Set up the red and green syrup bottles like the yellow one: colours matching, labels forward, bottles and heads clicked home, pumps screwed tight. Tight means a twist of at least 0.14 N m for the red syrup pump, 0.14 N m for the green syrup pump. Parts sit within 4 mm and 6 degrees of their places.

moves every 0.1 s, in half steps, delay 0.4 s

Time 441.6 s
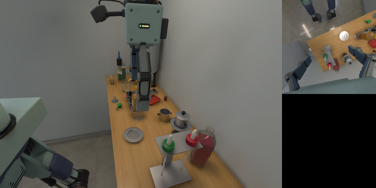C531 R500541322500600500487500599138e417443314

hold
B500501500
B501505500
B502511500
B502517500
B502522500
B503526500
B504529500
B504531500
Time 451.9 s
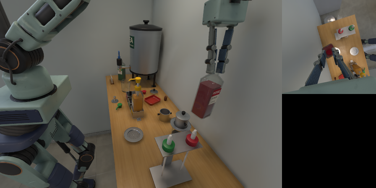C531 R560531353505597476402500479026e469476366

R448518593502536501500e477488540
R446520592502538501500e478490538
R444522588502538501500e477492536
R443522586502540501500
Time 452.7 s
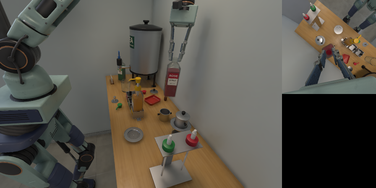C531 R535537395490597478409500541026e457468387

R431532574501548503500
R427534572502550501500
R424536568500552500500
R424534564499552502500
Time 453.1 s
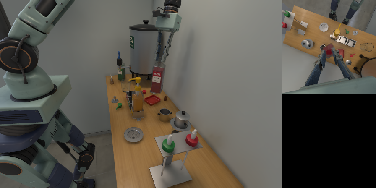C531 R523542411485597482424501565026e452466392

R424536564501554503500
R427538563502552501500
R436534552500544500500
R450532541499536502500
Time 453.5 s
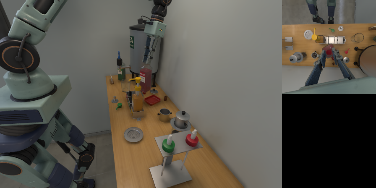C531 R505552428479597490457500590026e443462397

R472526522499520502500
R490518508500508500500
R497508503
hold
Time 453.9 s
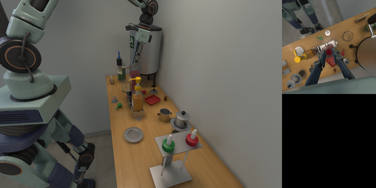C531 R492560440477597497489500599026e438460399

hold
hold
hold
hold
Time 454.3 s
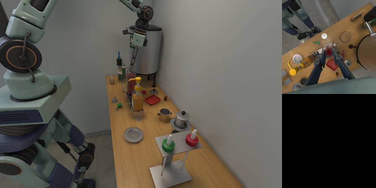C531 R488565443476597500499500600026e436460401

hold
R500504496
R496510494
R498510495
R501506498
R500510500
R498514499
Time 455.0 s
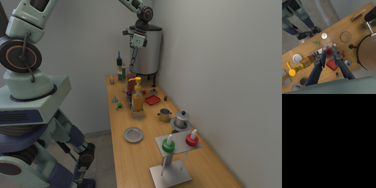C531 R488566442476597499498500600026e437460401

R498508499
hold
hold
hold
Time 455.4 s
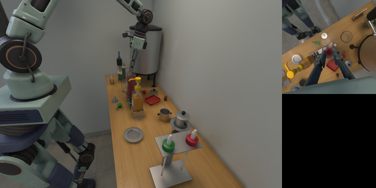C531 R487569442476597500498500600026e437461401

hold
R500510500e502506510
R500524500e505510513
R500530500
R500526500
R501522498
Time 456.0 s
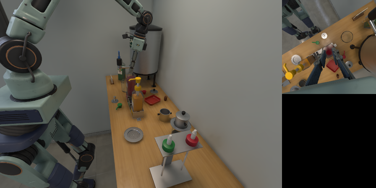C531 R488570442476597500498500600026e438461402

R498518499
R500516500
R500516500
R498524499
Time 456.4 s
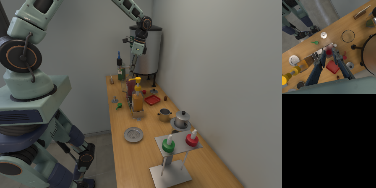C531 R488577442476597500498500600026e439463404

R498532499
hold
R498532499499500502500
hold
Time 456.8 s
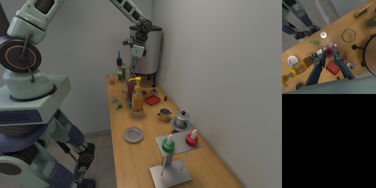C531 R488578442476597500499500600026e440464405

hold
R498514499
R498502499497500501515
R498500499
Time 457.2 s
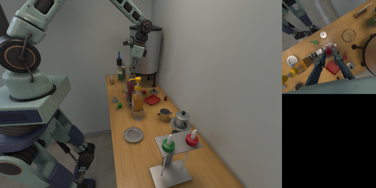C531 R488579442476597500499499600026e441465405

hold
R501498498500500500500
hold
R500500500
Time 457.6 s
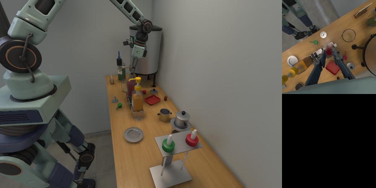C531 R488579442475597500499500600033e440464404

hold
hold
hold
R504484500
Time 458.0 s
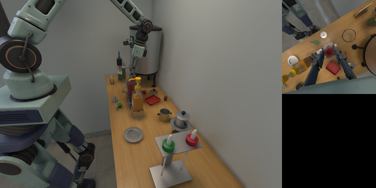C531 R488579442476597500499500600041e440464404

R512466499
R524440496500498496500
R536420488501498494503
R549412476500496491503
R553422461500496491500
R551442438500496491500
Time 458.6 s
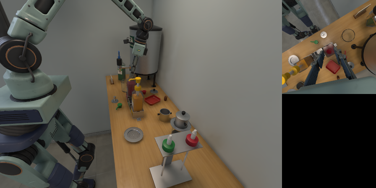C531 R489575442476597500499500600041e440464404

R543464416501496494500
R536480402
R534490394499500497503
R528498396499500497500e502490472
